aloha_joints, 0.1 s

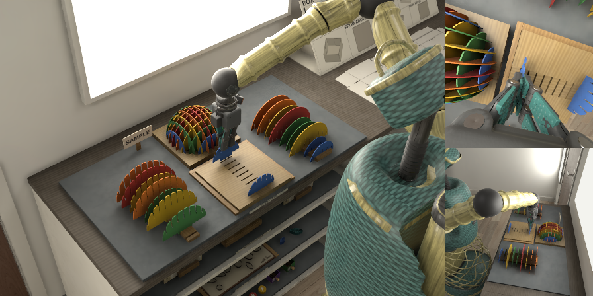R joints 126 15 60 108 121 65 -17, 626 91 862, 0 0 -100, -100 -5 1, 2. Torso joints 451. Base. Camera -450 907 2063, 60 -44 -67, -60 -80 0
[2.201, 0.269, 1.047, 1.889, 2.105, 1.128, -0.289, 0.01, 0.451, 0.000, 0.000, 0.000]

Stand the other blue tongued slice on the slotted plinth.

[2.197, 0.268, 1.044, 1.891, 2.100, 1.122, -0.285, 0.00, 0.451, 0.000, 0.000, 0.000]
